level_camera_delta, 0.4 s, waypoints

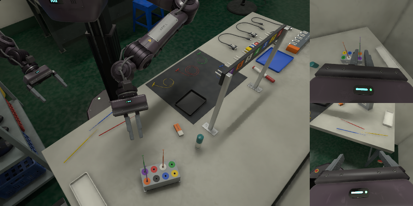R -491 657 582, 63 61 -48, -47 -19 -86, 110. L -85 549 295, 20 50 -84, -97 0 -23, 17. Camera 772, -4 79 61, 100 5 0

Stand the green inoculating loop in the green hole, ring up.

R500535500500500500500 L500535500
